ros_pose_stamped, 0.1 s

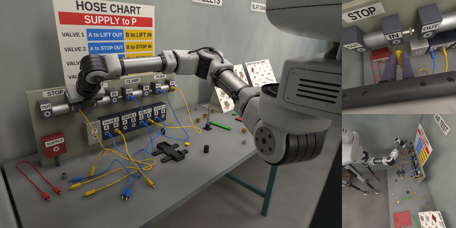R 848 221 238, 70 2 -71, 1 -100 -1, 12. Base. Camera 100 467 504, 69 -63 -36, -67 -74 2
pose: {position: {x: 0.8480, y: 0.2207, z: 0.2379}, orientation: {x: -0.926, y: -0.004, z: -0.379, w: 0.007}}
gripper: {position: 0.0124}
base: {forward: 0.0000, left: 0.0000, turn_left: 0.000}

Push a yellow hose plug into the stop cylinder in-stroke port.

pose: {position: {x: 0.8480, y: 0.2207, z: 0.2380}, orientation: {x: -0.926, y: -0.004, z: -0.378, w: 0.007}}
gripper: {position: 0.0004}
